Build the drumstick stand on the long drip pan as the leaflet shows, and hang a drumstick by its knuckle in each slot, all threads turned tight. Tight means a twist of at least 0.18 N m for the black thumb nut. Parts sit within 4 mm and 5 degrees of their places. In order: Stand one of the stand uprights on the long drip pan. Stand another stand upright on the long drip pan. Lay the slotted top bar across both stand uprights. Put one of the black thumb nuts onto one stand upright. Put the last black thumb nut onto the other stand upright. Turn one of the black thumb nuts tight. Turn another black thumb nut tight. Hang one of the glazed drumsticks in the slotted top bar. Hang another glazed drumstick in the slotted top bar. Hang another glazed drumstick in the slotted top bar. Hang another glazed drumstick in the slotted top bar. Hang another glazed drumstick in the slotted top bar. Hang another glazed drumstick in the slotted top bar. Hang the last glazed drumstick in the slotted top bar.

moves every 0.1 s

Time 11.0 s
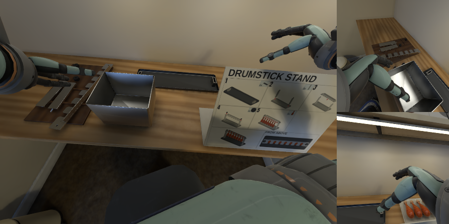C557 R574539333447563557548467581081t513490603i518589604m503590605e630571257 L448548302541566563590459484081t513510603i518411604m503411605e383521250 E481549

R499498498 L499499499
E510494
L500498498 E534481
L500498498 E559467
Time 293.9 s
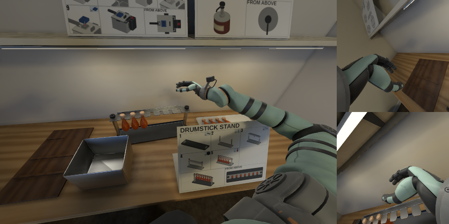C538 R512563374402517506507504600038t513514605i520564605m505565605e610567303 L388546294486597521593520468036t513485604i520436605m505436605e380511210 E473536

B510450541
B509455537
B507461532
B506466527
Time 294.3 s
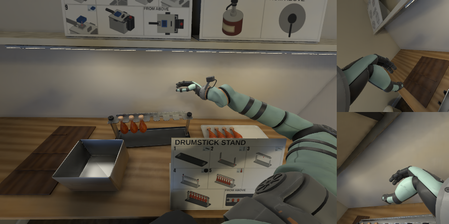C538 R512563374402517506507504600038t513514605i520564605m505565605e611567305 L388546294486597521593520468036t513485604i520436605m505436605e382511210 E473536

B505473522
B504480517
B502486511
B501493506
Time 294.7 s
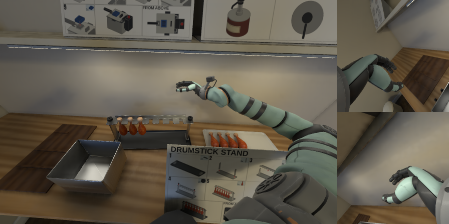C539 R512563374402517506507504600038t513514605i520564605m505565605e610567303 L388546294486597521593520468036t513485604i520436605m505436605e380511209 E473536

hold
hold
hold
hold
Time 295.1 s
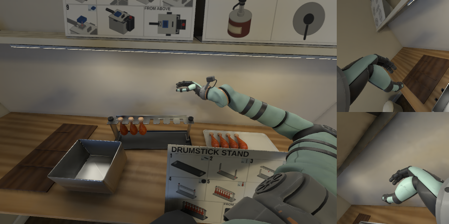C538 R513562374402517506507504600038t513514605i520564605m505565605e612567304 L388547294486597521593520468036t513485604i520436605m505436605e382511211 E473536

hold
hold
hold
hold
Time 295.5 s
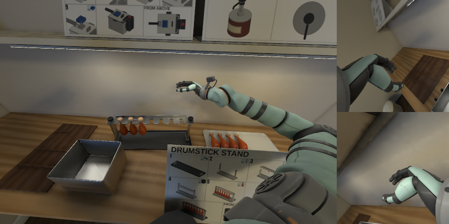C538 R513563374402517506507504600038t513514605i520564605m505565605e611567303 L388546294486597521593520468036t513485604i520436605m505436605e381511210 E473536

hold
hold
hold
Re501487501
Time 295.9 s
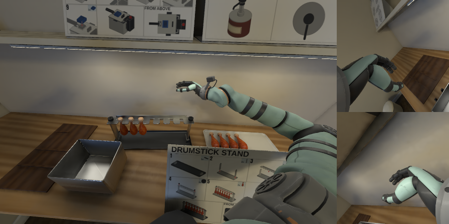C538 R513562374402517506507504600038t513514605i520564605m505565605e611567303 L388546294486597521593520468036t513485604i520436605m505436605e381511211 E473536

Re503475500
Re502474500
Re501477500
Re500481501
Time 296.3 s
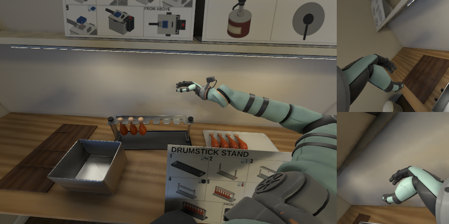C538 R513563374402517506507504600038t513514605i520564605m505565605e612557303 L388547294486597521593520468036t513485604i520436605m505436605e381511211 E473536

hold
hold
hold
R502503501498501498500
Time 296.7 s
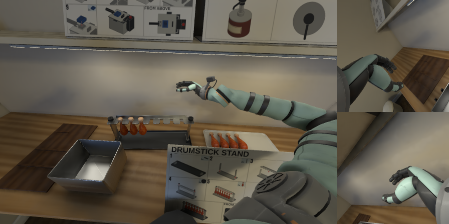C538 R513562374402517506507504600038t513514605i520564605m505565605e612554303 L388546294486597521593520468036t513485604i520436605m505436605e381511211 E473536

R504509504496503496500
R508517509494506493500
R511524514491508490500
R513529517490509489500
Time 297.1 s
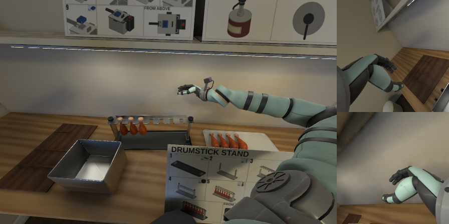C538 R516571379405528512516512598038t513514605i520564605m505565605e611550305 L388546294486597521593520468036t513485604i520436605m505436605e381511211 E473536

R514530517489510488500
R515530517489510487500
R515529515489510488500
R517527511488510488500
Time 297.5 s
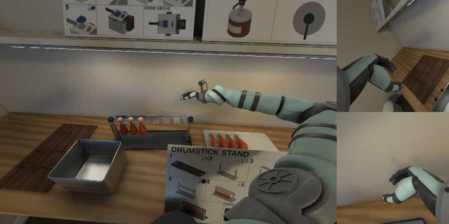C538 R523585387414547519533524591038t513514605i520564605m505565605e608551308 L388546294486597521593520468036t513485604i520436605m505436605e381511210 E473536

R520525508488510488500
R522522504489511488500
R524520500489511488500
R527517496489510488500
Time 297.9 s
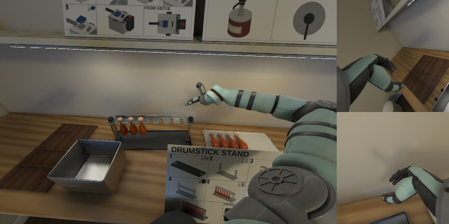C538 R533597390427565522551532580038t513514605i520564605m505565605e606551310 L389546294486597521593520468036t513485604i520436605m505436605e381511210 E473536

R531516493488510488500
R533513489488511489500
R535511486488511489500
R537510483488510489500
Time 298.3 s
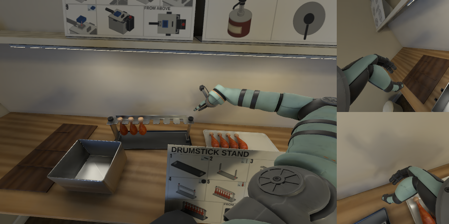C538 R546604386440578520567535566038t513514605i520564605m505565605e607547309 L388546294486597521593520468036t513485604i520436605m505436605e381511210 E473536

R538509482488510489500
R539509481488511489500
R539509481488511489500
R539510481488511488500
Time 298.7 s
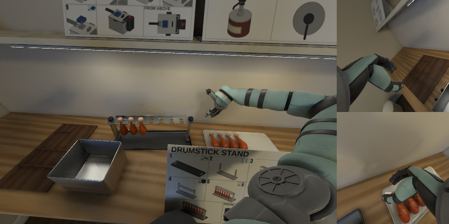C538 R566610378458590512583532546038t513514605i520564605m505565605e609543305 L388546294486597521593520468036t513485604i520436605m505436605e381511211 E473536

R538510482488510488500
R538510482488510489500
R539510482488511489500
R539510482488511489500
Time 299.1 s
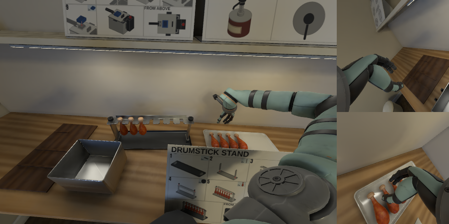C538 R583615370475597500593524526038t513514605i520564605m505565605e610542304 L388546294486597521593520468036t513485604i520436605m505436605e381511211 E473536

R539510482488510489500
R539510482488510489500
R538510482488511489500
R536510483489510489500
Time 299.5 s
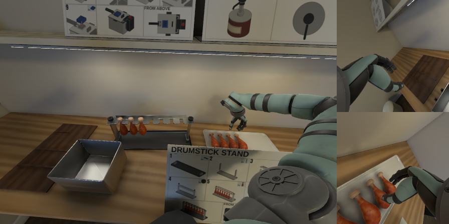C538 R601620362489598485599512507038t513514605i520564605m505565605e610544305 L388546294486597521593520468036t513485604i520436605m505436605e381511211 E473536

R533509484490509490500
R525506488493506492500
R516504492495504495500
R508501495
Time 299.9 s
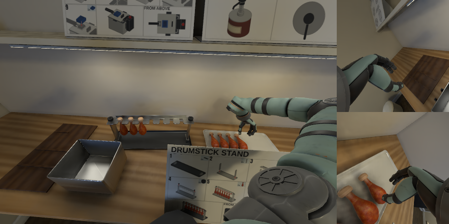C538 R612624357498597474600501496038t513514605i520564605m505565605e609546306 L388546294486597521593520468036t513485604i520436605m505436605e381511210 E473536

hold
hold
hold
hold
R499498499500500499500
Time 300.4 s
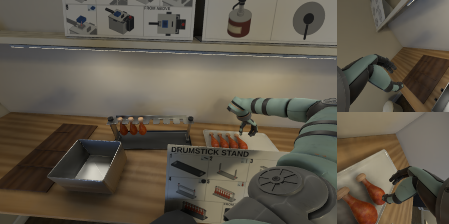C538 R613624357498596473600500495038t513514605i520564605m505565605e609547306 L388546294486597521593520468036t513485604i520436605m505436605e381511211 E473536

hold
R499498500
hold
hold
hold
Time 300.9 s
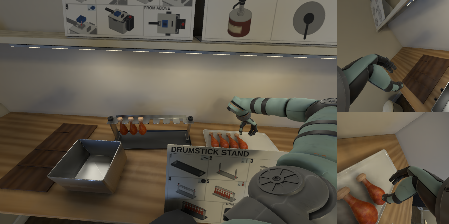C538 R613624357499596473600500495038t513514605i520564605m505565605e609547306 L388546294486597521593520468036t513485604i520436605m505436605e381511211 E473536

R500508498
R500518499
R499525500
R500527500
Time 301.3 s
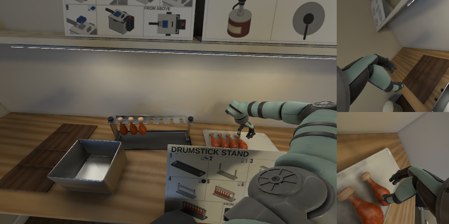C538 R613631357499596473600500495038t513514605i520564605m505565605e608551308 L388546294486597521593520468036t513485604i520436605m505436605e381511211 E473536

R500523499
R500517498t500504500i500497500m500497500
R499512498t500506500i500495500m500495500
R499508498i500495500m500495500
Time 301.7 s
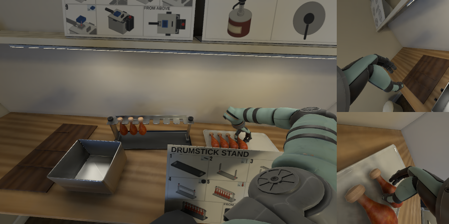C538 R613640357499596473600500495035t513515605i520563605m505564605e607557309 L388546294486597521593520468036t513485604i520436605m505436605e381511210 E473536

R500504498t500505500i500495500m500495500
Rt500500499i500495500m500500499
Ri500495500
Ri500495500m500501500
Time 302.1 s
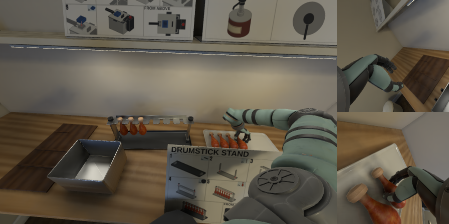C538 R613642357499596473600500495028t513518604i520556606m505562605e607558310 L388546294486597521593520468036t513485604i520436605m505436605e381511210 E473536

Rt500499500
Rt500506500i500498499m500498500
Rt501510499i500497499m500496499
R499498499
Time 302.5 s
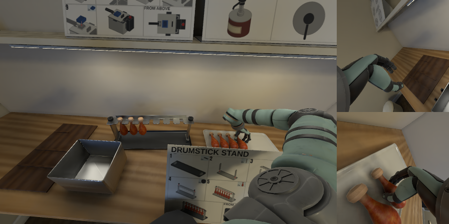C538 R613642357499596473600500495026t513519604i520555605m506561605e607558310 L388546294486597521593520468036t513485604i520436605m505436605e381511211 E473536

Rt501510498i499495499m500495499
Rt501511497i499494498m500494498
Rt501512497i499492498
Rt501512497m499494498
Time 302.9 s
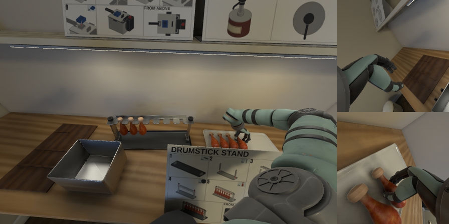C538 R613642357499596473600500495024t513521604i520554605m506560605e607558310 L388546294486597521593520468036t513485604i520436605m505436605e381511210 E473536

R500497499t501513497i499492498m499493498
R500493499t501514497
R499487499
R498478498t501515496
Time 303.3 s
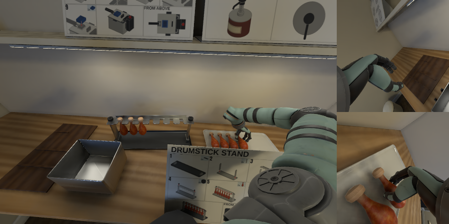C538 R613638357499596473600500495023t513521604i520554605m505559605e607556309 L388546294486597521593520468036t513485604i520436605m505436605e381511210 E473536

R496471498501501500500
R487467497503502500500t501517495i499491497m500492498
R477467496505503500500t501518495
R465468495508505500500t501519495i498490497m500491498
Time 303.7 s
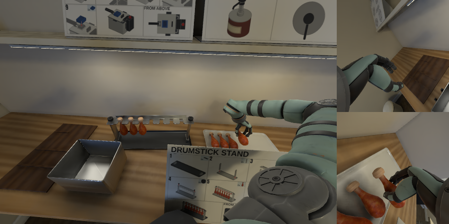C538 R607627357499598478600500493023t513521604i520553605m505559605e609548307 L388546294486597521593520468036t513485604i520436605m505436605e381511210 E473536

R456469494510507500500i498490497m500491497
R453470493511507500500
R452470493511507500500
R452470493511508500500
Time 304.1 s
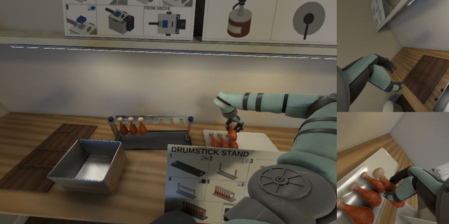C538 R585612355498600498598502482022t513521604i520553605m506559605e608543307 L388546294486597521593520468036t513485604i520436605m505436605e381511211 E473536

R451471493511508500500
R451471493511507501500
R451471493511507501500e482494518
R450473493511507500500e476491522
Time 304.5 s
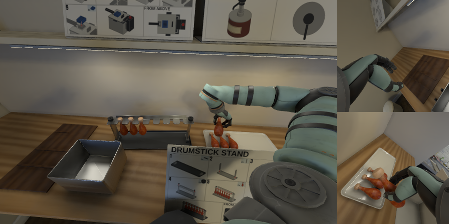C538 R567602353498599513596506473022t512521604i520553605m506559605e603542312 L388546294486597521593520468036t513485604i520436605m505436605e381511211 E473536

R449475493511505499500e471488524
R449479492512503498500e466488525
R448482493513502498500e462487525
R448486493514500498500e455485524
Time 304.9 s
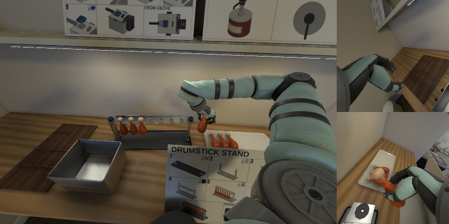C538 R542592350502594534595509469022t512521604i520553605m506559605e589537323 L389546294486597521593520468036t513485604i520436605m505436605e382511210 E473536

R447490492515498497500t503519494m499491497e447486523
R446494492515497496500e441485520
R446498492516495495500e434484515
R448501491516493495500e432488509
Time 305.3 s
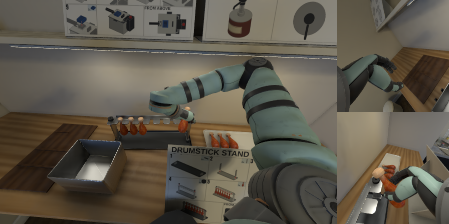C538 R518591348506582556597509477022t513521604i520553605m505559605e563530331 L389547294486597521593520468036t513485604i520436605m505436605e382511210 E473536

R450504490516493496500e432489502
R454508489516492496500e433492496
R459511488516491497500e436495490
R465514487515490498500e441499486
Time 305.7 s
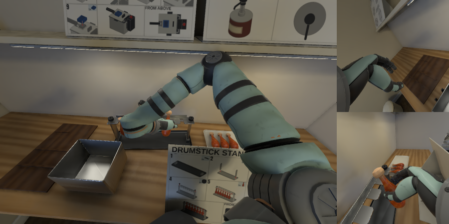C538 R498595344502565576599507491022t513521604i520554605m505559605e533526329 L389547294486597521593520468036t513485604i520436605m505436605e382510210 E473536

R470517485515490498500e446504484
R474520483515489499500e448509481
R478523482514488500500e452513479
R481524483513487500500e454515475
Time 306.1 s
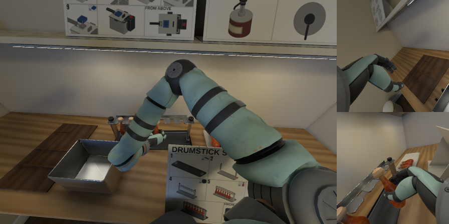C538 R486604337489547588599505510022t513521604i520554605m505559605e510529321 L389546294486597521593520468036t513485604i520436605m505436605e382510210 E473536

R483524485513488500500e457518473
R486520494511490500500e469519480
R490515505507493500500
R496510518504497500500
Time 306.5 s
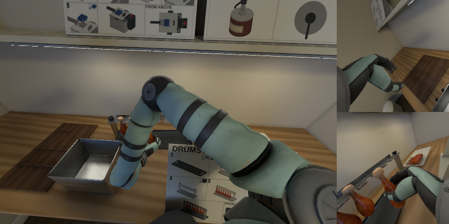C538 R481611336478534592597502523022t513521604i520554605m505559605e496537312 L389546294487597521593520468036t513485604i520436605m505436605e383510211 E473536

R500505526
R502502521
R502499512
R501498504500499500500
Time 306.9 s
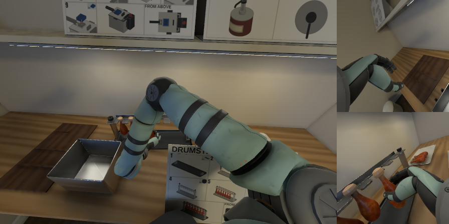C539 R480613345477533592597501524022t513521604i520554605m505559605e498538314 L389546294486597521593520468036t513485604i520436605m505436605e382510210 E473536

hold
hold
hold
hold
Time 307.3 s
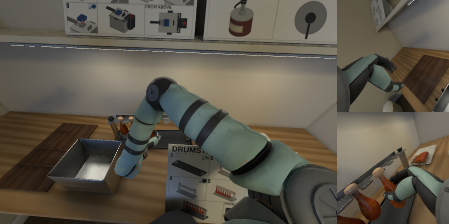C538 R480613345477532592597501524022t513521604i520554605m505559605e498538314 L389546294486597521593520468036t513485604i520436605m505436605e382510210 E473536

hold
hold
R502499499
R503499499
hold
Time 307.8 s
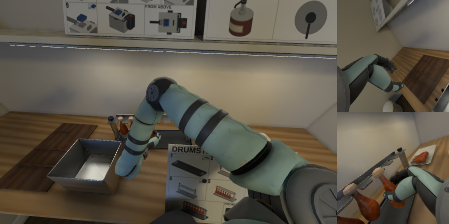C538 R480613345477532592597501524022t513521604i520554605m505559605e498538314 L389546294486597521593520468036t513485604i520436605m505436605e382510210 E473536

hold
hold
R501499507503500500500
R501499515507500500500
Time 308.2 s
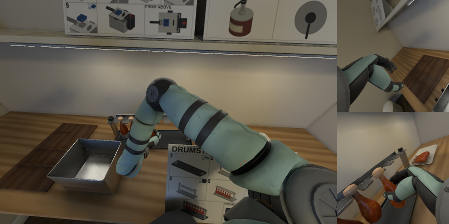C538 R480613347477529593597500524022t513521604i520554605m505559605e498539314 L389546294486597521593520468036t513485604i520436605m505436605e382510210 E473536

R501500519506499500500
R501500521503499499500
R502500521
R502501518
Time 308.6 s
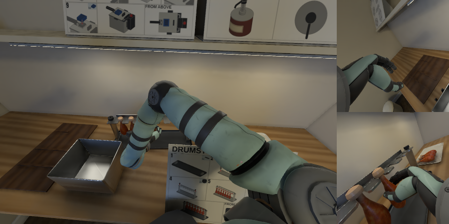C538 R480614356477526594597498525022t513521604i520554605m505559605e499541315 L389546294486597521593520468036t513485604i520436605m505436605e382510210 E473536

R501502511500500501500
R501502504t501514496i499492498m500493498
R501501500t500505499i500497499m500498499
Rt499500500i500501500m500501500
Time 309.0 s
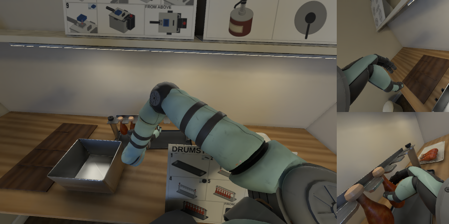C538 R480615359477525594597499524023t514521604i520554605m506559605e500543316 L389546294486597521593520468036t513485604i520436605m505436605e382510210 E473536

Rt499499500i500501500m500501500
Rt499499500i499502500m500502500
Rt499498500i499502500m500502500
Rt499496500i499506500m499504500
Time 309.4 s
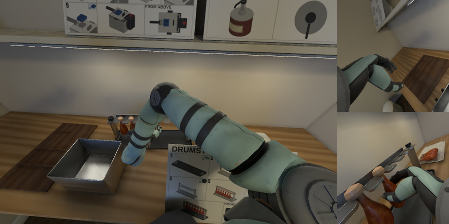C538 R480615359477525594597499525028t514518605i520557606m506562605e500543316 L389546294486597521593520468036t513485604i520436605m505436605e382510210 E473536

Ri500507500
Ri500505500m500502500
Rt499500500m500499500
Rm500498500
Rt500501500
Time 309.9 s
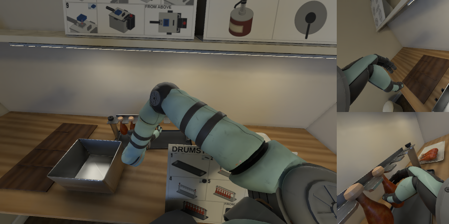C538 R480615359476525594597499525035t512516605i519563606m505564605e500543316 L389546294486597521593520468036t513485604i520436605m505436605e382510210 E473536

hold
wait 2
R503498494
R505496488
R507495479
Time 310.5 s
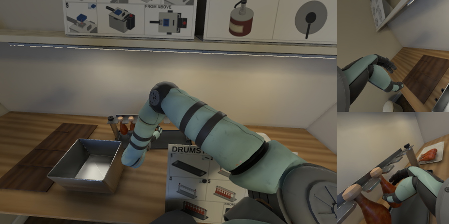C539 R480615356476525594597499525034t513516605i519563606m505563605e499542316 L389546294486597521593520468036t513485604i520436605m505436605e382510210 E473536

R509493472499500500500t500498500i501502500m500502500
R511490474495501500500e504488501
R513487480490502500500
R515484488486503501500
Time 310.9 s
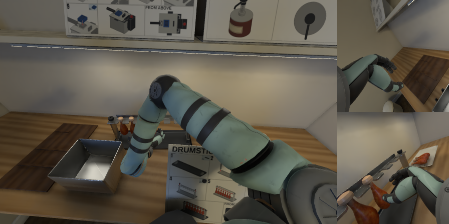C538 R485611346477533592597501524037t512515604i520565606m505565605e501536316 L389546294487597521593520468036t513485604i520436605m505436605e382510211 E473536

R517482494483503501500
R518481496481503501500
R517481496481503501500
R517481497482503501500
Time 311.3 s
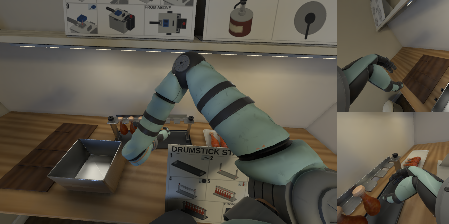C538 R491605343480556580598508519038t513514604i520565606m505565605e516524322 L389546294486597521593520468036t513485604i520436605m505436605e382510210 E473536

R518482497482503501500
R520484498482503501500
R523486499482503500500
R526489500483503500500
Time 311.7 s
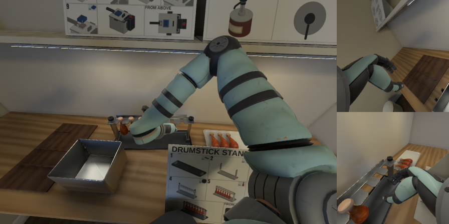C538 R500599342482576562598513512038t513514604i520565606m505565605e536517326 L389546294487597521593520468036t513485604i520436605m505436605e382510210 E473536

R528492502484502500500
R531496503484502500500
R534498503485502499500
R537501504486502498500
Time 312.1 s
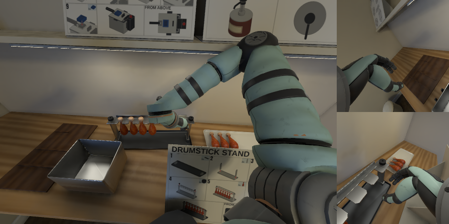C538 R513597342484589543599515505038t513514604i520565606m505565605e555515326 L389546294486597521593520468036t513485604i520436605m505436605e382510210 E473536

R539504505486502498500
R542507507487501498500
R545509508488501498500
R548512508489501498500
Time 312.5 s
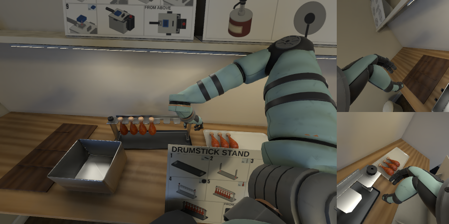C538 R531601345487596524599513501038t513514604i520565606m505565605e573517323 L389546294486597521593520468036t513485604i520436605m505436605e382510210 E473536

R550514509489501497500e539518491
R551515510489501497500e539523490
R552515510490501497500e534519488
R552516510490500497500e528517488
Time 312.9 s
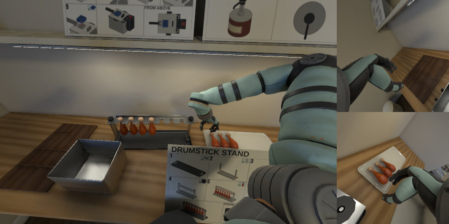C538 R551607349490599509599510498038t513514604i520565606m505565605e590525318 L389546294486597521593520468036t513485604i520436605m505436605e382510210 E473536

R551516510490500497500e521514490
R551516510490501497500e516513492
R551515510490501497500e512512494
R550515510490500497500e507511498
